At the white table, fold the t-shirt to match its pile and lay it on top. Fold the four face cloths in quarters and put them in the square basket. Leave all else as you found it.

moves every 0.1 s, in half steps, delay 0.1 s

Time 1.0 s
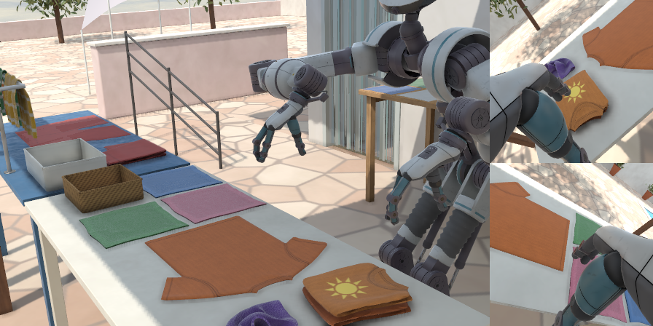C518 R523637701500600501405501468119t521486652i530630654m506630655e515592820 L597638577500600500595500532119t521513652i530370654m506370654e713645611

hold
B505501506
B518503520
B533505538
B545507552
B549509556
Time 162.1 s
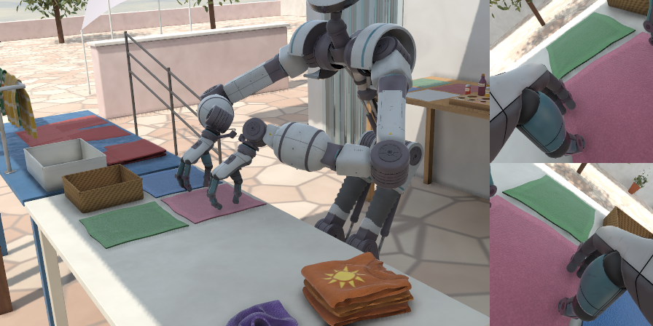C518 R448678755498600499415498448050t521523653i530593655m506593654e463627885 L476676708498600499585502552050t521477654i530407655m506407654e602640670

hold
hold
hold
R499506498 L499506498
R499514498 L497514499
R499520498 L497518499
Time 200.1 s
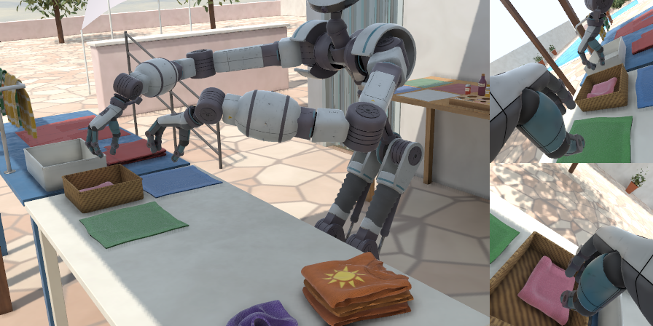C518 R366646765500600500415500448026t522535653i530581655m506581654e449585877 L432626693467592519581538456049t521477653i530407654m506407654e580607661

hold
R503502492t500496500i500503500m500504500 L498504494497494499500
R508500484t500492500i500507500m500507500 L494508492497488497500
R512500476t500490500i500510500m500510500 L494510490498484494500
R513500473t500491500i500508500m500508500 L492514486497480493500
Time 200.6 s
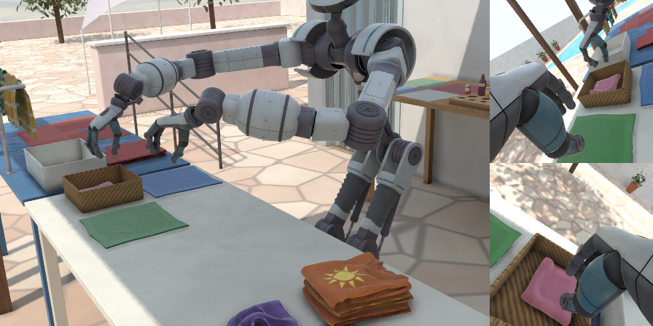C518 R368646761500600500415500448043t521526653i530590655m506590654e449585875 L431628691468594514586535463049t521477653i530407654m506407654e580606661

R514502470501500502500i500505500 L489516485497478493500
R513502469 L488520486498478494500
R516502465 L488522486497476493500e493486499
R517502463e496496476 L487526484497474493500e489486500
R517502458498500501500e497496473 L483528481497474493500
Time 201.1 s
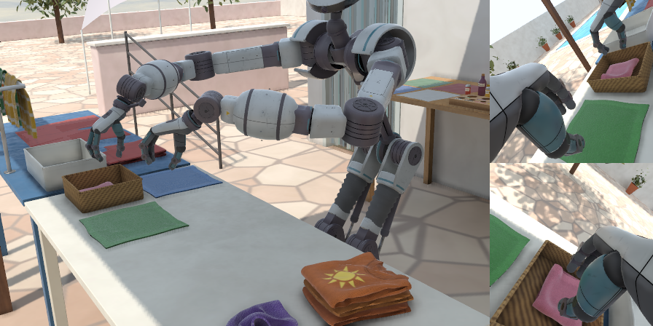C518 R372646752499600500414499448050t521523653i530593655m506593654e448586869 L428634686473596505595527484049t521477653i530407654m506407654e578603660

R518504456 L482532482498474490500
R518506456 L482536482498472490500
R519506453 L481538480498470490500
R520506450 L480542478500470489500
R520506448 L478542479500470489500
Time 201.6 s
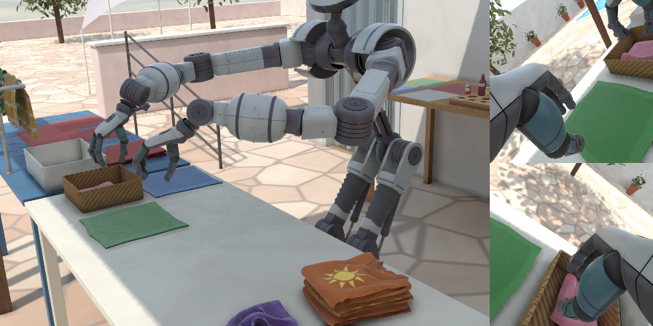C518 R378648739499600499415499448050t521523653i530593655m506593654e448587860 L423645680483598499598517510049t521477653i530407654m506407654e571604664

R520510448e500500459 L477544477500470489500
R521516446e501500456 L476546478500468489500e460506523
R521528441e503510451 L475550476502468488500e456506529
R524540438 L472552475502468490500e453508533
R520550444 L474556478502472490500
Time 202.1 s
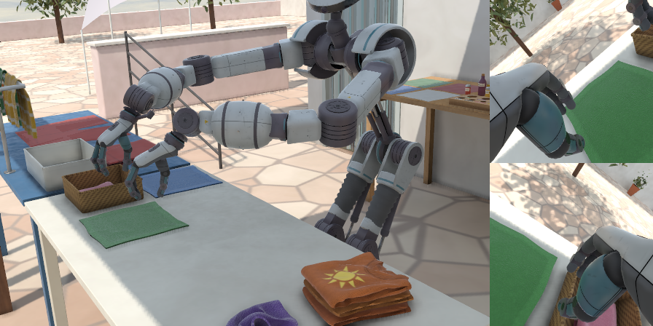C518 R383655723499600500415499448050t521523653i530593655m506593654e449589846 L416658674493600498592507539049t521477653i530407654m506407654e560606671

R514554455 L479556481501476493500
R507554471 L486552486500482496500
R505554485 L490548491500488496500
R502552490 L491544495499492498500
R500554494e507522486 L495542498499494498500
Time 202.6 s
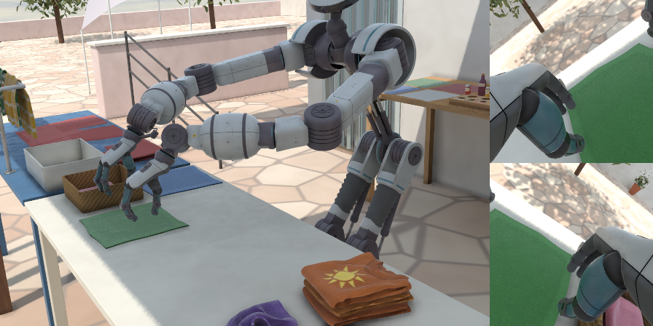C518 R385670717499600500415499448050t521523653i530593655m506593654e451597838 L413671671498600499586502551049t521477653i530407654m506407654e552611678

R500552496e505518487 L497538499
R501546497500500500500 L498530496500498500500
R502530499 L500518500
L500506500
hold
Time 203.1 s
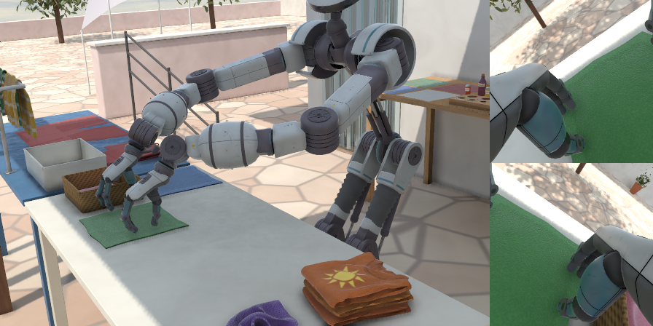C518 R385678717499600500415499448050t521523653i530593655m506593654e453601835 L412676670498600499585502552049t521477653i530407654m506407654e551613680

hold
hold
hold
R497506497 L497506499
R494512496 L495512498
R493518494 L492516497
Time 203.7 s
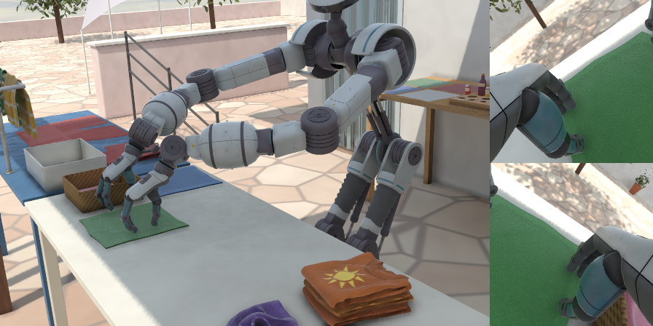C518 R384679716499600500415499448050t521523653i530593655m506593654e453602834 L412678670498600499585502552049t521477653i530407654m506407654e551614681

R491518495 L490516496
R493518494 L491516495
R493514494 L494514496
R497508497499500503500
hold
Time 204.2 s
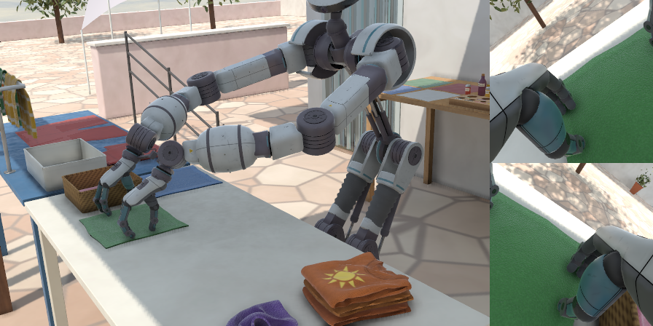C518 R383682715498600499415498448050t521522653i530593655m506593654e454604831 L410681669498600499585502552050t521478653i530407654m506407654e548615684

R498504501500500500500
hold
hold
R500504500499500503500t500502501i500498500m500499501 Lt500496500i500501500m500501500
R500506500t500505500i500494499m500496500 Lt500493500i500504500m500505500
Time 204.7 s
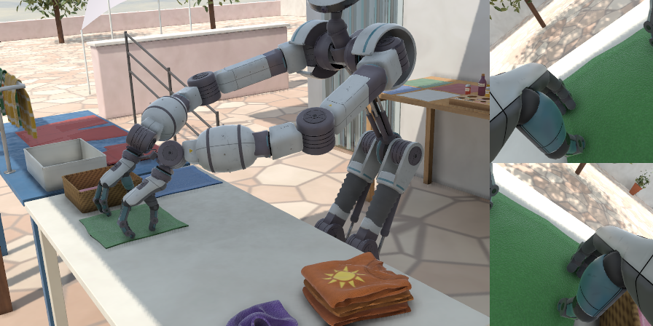C518 R383683715498600499415498448050t521522653i530593655m506593654e454604832 L410681669498600499585502552050t521478653i530407654m506407654e548615684

Ri500494500m500495500
Rt500506500i500495500m500495500 Li500504500m500505500
Ri500496500m500495500 L497506499t500495500i500504500m500505500
Rt500504500i500495500m500495500 Li500504500m500505500
Rt500505500i500495500m500495500 Lt500495500i500504500m500505500
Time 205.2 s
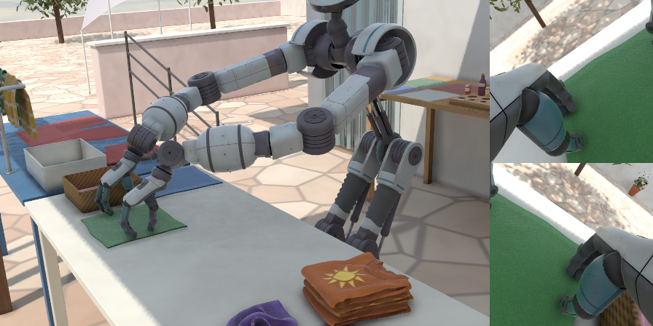C518 R383683715498600499415497448037t521527654i530585655m506585655e454604832 L410681669498600499585502552036t521471653i530414654m506415654e548615684

Rt500506500i500495500m500495500 Lt501495500i500504500m500505500
Rt500506500i500495500m500495500 Lt501494500i500504500m500505500
Rt500506500i500495500m500495500 Lt500494499i500504500m500505500
Rt500506500i500495500m500495500 Lt500494499i500504500m500505500
Rt500506500i500494500m500495500 Lt500495500i500504500m500505500
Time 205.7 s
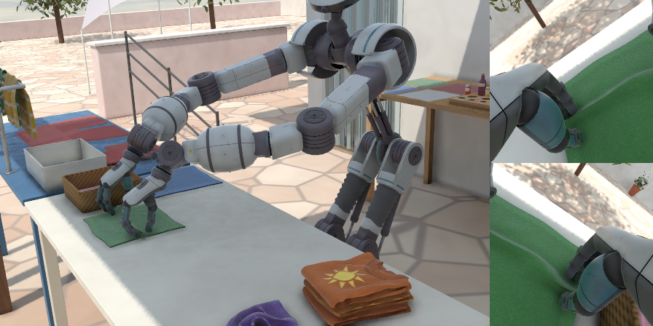C518 R383683715498600499415497448023t521534654i530577655m506577655e454604832 L410681669498600499585502552023t521465653i530420654m506423654e548615684

Rt500507500i500494500m500495500 Li500504500m500505500
Rt500507500i500494500m500495500 Lt500496500i500504500m500505500
Rt500507500i500494500m500495500 Lt500494500i500504500m500505500
Rt500508499i500493499m500494499 Lt500494500i500504500m500505500
Rt500509499i500493499m500494499 Lt500494500i500504500m500505500
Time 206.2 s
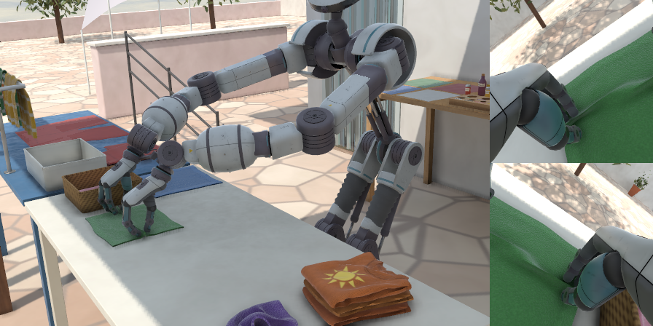C518 R383682715498600499415497448009t521540654i530569655m506571655e454604832 L410680669498600499585502552012t521460654i530426654m506429655e548615684

Rt500506499i500494500m500495500 Lt500493499i500504500m500506499
Rt500503499i500494499m500495500 Lt500493499i500505500m500506499
Rm500495500 Lt500493499i500505500m500506499
Ri500497499m500494499 Lt500498500i500506500m500506500
Rt501516496i499491497m500496498 Lt500498499i500507499
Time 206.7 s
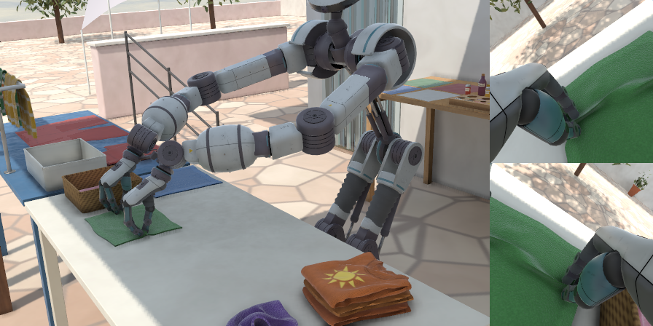C518 R383682715497600499415497448003t521541654i530564655m506565655e454604832 L410680669498600499585502552003t521456654i530431655m506435655e548615684

Rt503530490i498483493m500493495 Li500508499m500501499
Rt505542482i498474488m501489493 Lt500491498i500505498m500503498
Lt502476493i499512495m501508496
Ri500473487 Lt504464486i499520490m501513494
Lt505457482i499523488m501515493
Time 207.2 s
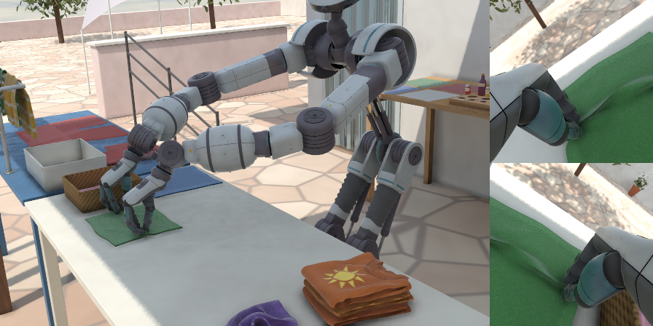C518 R383683715497600499415497448000t521543654i529564655m507563654e454604832 L410680669498600499585502552000t521457654i528436655m506438655e548615684

Rt505541482m500489494 Lt505458482
R498504501 L501506497
R496492502 L501494497e503490492
R496476502i499473487 L501478497e504484488
R496460502 L501464497498500501500e505482487
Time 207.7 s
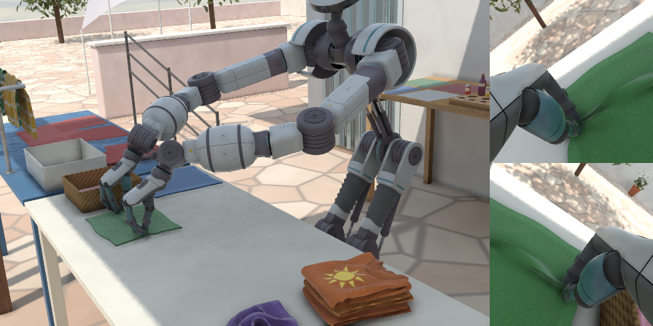C518 R383681715497600499415497448000t521544654i529564655m505563654e453603833 L410679669498600499585502552000t522455654i530434656m503439655e549613682

R501452502 L502452499499500503500
R503444501499500503500e492470512 L502446499499500503500
R503442501e491468515 L504446498499500503500
R505438502497500503500e490470522 L507440501497500503500
R509440507497500503500e490474528 L510440504496500506500
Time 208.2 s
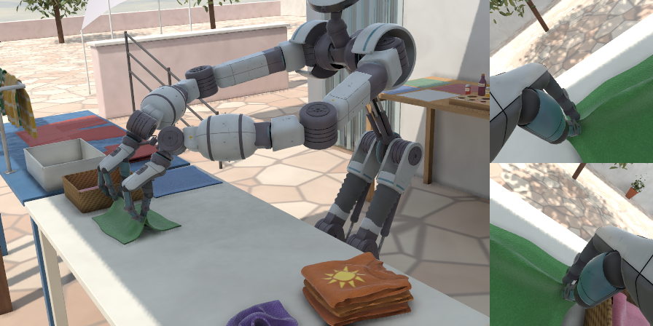C518 R383667715496600498415495448000t521544654i530564655m505563654e451596837 L411666669496600498585505552000t522455654i530433656m503439655e551608678

R514438507496500506500e492474532 L514438507496500506500
R519444509497500508500e492478534 L519446509496500506500
R525454513495498509500e492484538 L526454511495500509500
R530464516494498507500 L530462516495500509500
R536470520494500507500 L536468518497500508500
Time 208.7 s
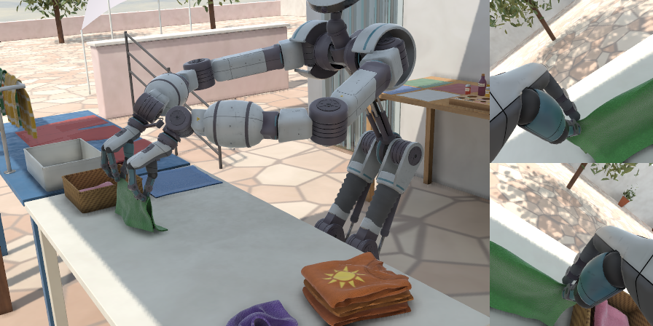C518 R388651718488599493416486448000t521544654i530564655m505563654e449590847 L416650671488599492584515552000t522454654i530433656m503439655e560605671

R539476521497500508500 L539476521497500508500
R537482521497500508500 L537482521496500506500
R533486517496500506500 L532488519496500506500
R517494510e499494518 L517494510
hold
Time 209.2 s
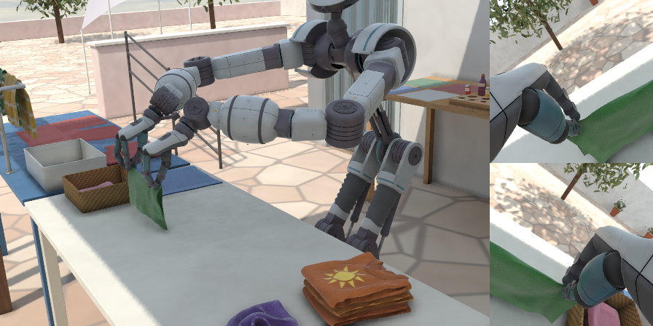C518 R397646723481598489417478449000t521544654i530564655m505563654e448590856 L425645676481598489583522551000t522454654i530433656m503439655e569606666

hold
hold
R500500500 L500500500
hold
L503498501
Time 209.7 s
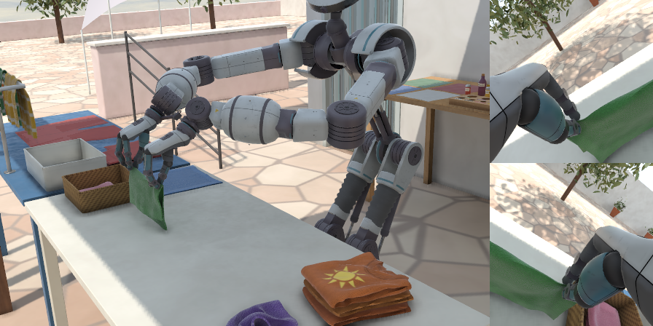C518 R397646723482598489417479449000t521544654i530564655m505563654e448590856 L424645676482598489583521551000t522454654i530433656m503439655e569606666

R501500502
hold
R500500500
hold
hold
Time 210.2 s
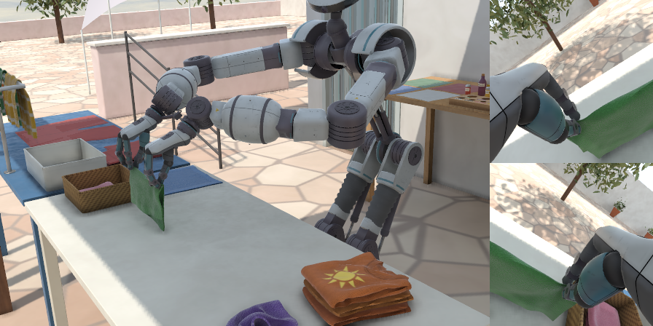C518 R397646723482598489417479449000t521544654i530564655m505563654e448590856 L425645676482598489583521551000t522454654i530433656m503439655e569606666

hold
hold
hold
hold
hold
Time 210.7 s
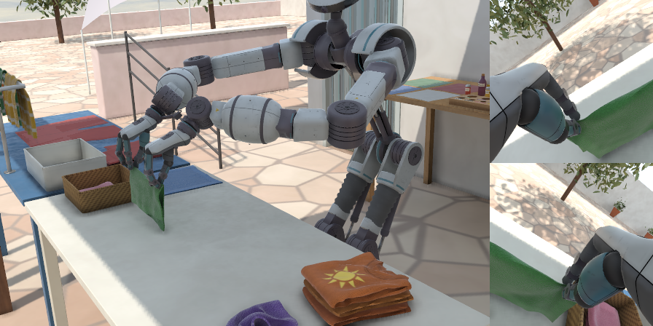C518 R397646723482598489417479449000t521544654i530564655m505563654e448590856 L425645676482598489583521551000t522454654i530433656m503439655e569606666

hold
hold
hold
hold
R511504506497500503500 L511506506497502503500e514500492
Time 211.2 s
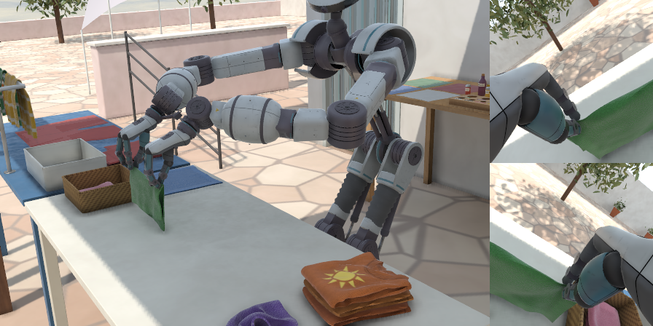C518 R397646723482598489417479449000t521544654i530564655m505563654e448590856 L425645676482598489583521551000t522454654i530433656m503439655e569606666

R522510512496500506500 L522510512496502506500e528506488
R533516517495500509500 L533514517495500509500e536518487
R536518518494500511500 L536516518494500511500e538522488
R537526521494500511500 L538528519494500511500e542528491
R538526519492500512500 L539526521492500512500e543528493
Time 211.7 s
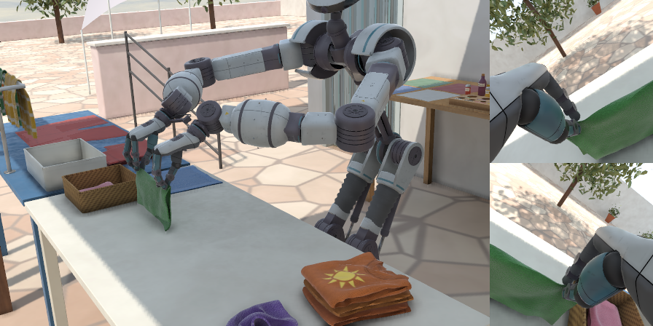C518 R404650727475596485418470450000t521544654i530564655m505563654e449594864 L432648679474595484582530549000t522454654i530433656m503440655e578611663

R539532521491500515500 L542532522490500513500e545532494
R542538524491500515500 L542536524491500515500e546536496
R542538524493500514500 L540538524493500514500e545536499
R540540524493500514500 L541540526493500514500e542538502
R540542522492500512500 L540542524492500512500e540538503
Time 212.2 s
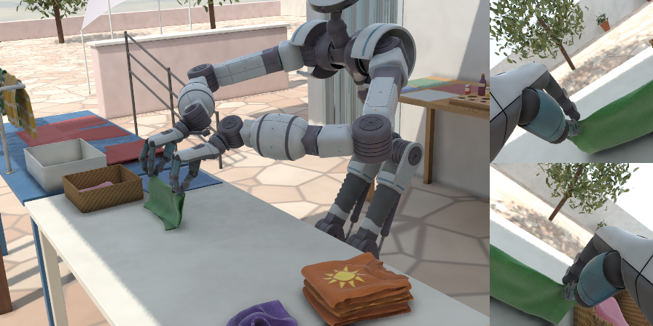C518 R414658732462590478423456453000t521544654i530565656m505563654e452604872 L442657685462590477577544547000t522454654i530433656m503440655e590620662

R540546522494500511500 L540546524494500511500e537536506
R538546523495500509500 L538546523495500509500
R536544524495500509500 L538544523495500509500
R538542523496500506500e511528517 L538542523
R537536521 L536536524497500503500
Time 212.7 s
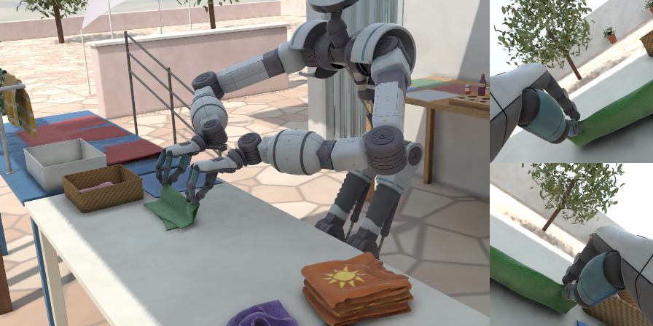C518 R426671739454584472428446456000t521545654i530565656m505563654e456614878 L454669692454584472572554544000t522454654i530433656m503440655e600629664

R535530522 L535528522
R535528522501500502500 L537526521e522508502
R534522520 L534522520
R532520519500500500500 L532518519
R529516518e505506511 L529516518
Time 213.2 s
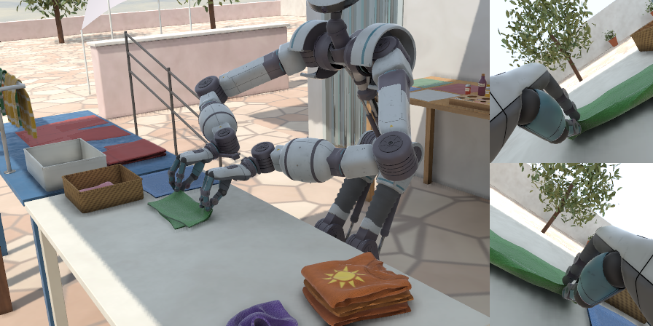C518 R434677744453584472429445456000t521545654i530565656m505563654e459619883 L462675697453583471571555543000t523454654i530433656m503440655e606633665

R525510513 L524512516
R514506507 L515508509
hold
R498500501
hold
